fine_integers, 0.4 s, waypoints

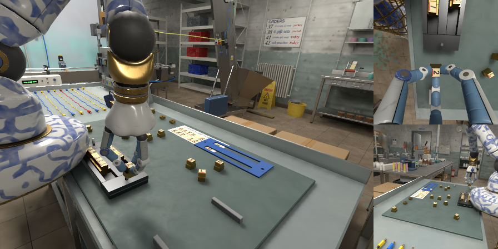R 258 -240 110, -1 12 -99, 90 -43 -6, 14, tips 0 -16 146, 15 8 146, -10 6 144. Base. Camera 106 -590 346, 61 71 -35, 76 -64 4
25831,-23991,10956,-25750,-16089,-864,1435,0,-1635,14608,1496,847,14614,-1023,625,14416,0,0,0

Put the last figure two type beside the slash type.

25787,-23959,11010,-25793,-16068,-940,0,0,-852,14298,646,-88,14022,-725,426,14268,-1230,7507,0
